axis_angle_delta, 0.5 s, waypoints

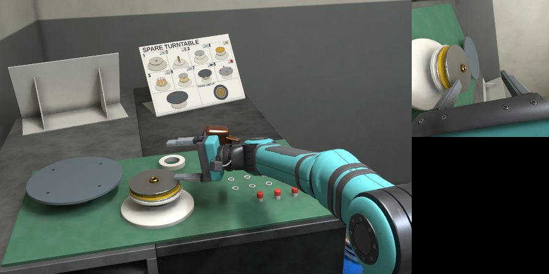R 743 117 151, 57 81 -12, 6 10 99, 89. Camera -316 416 701, 86 -31 -41, -36 -93 -5

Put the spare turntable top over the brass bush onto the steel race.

position: 10.9 7.5 4.0; rotation: -0.20 0.11 0.97 12.7; gripper: 8.9
